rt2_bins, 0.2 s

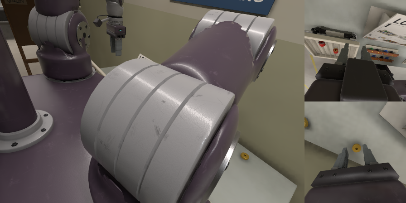R 567 -48 46, -1 0 -100, -66 75 0, 46. L 322 442 265, 1 0 -100, 0 -100 0, 40. Base. Camera -11 -254 514, 54 62 -57, 80 -60 11

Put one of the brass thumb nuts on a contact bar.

0 131 132 126 128 128 135 131 128 128 128 128 128 128 146 128 128 128
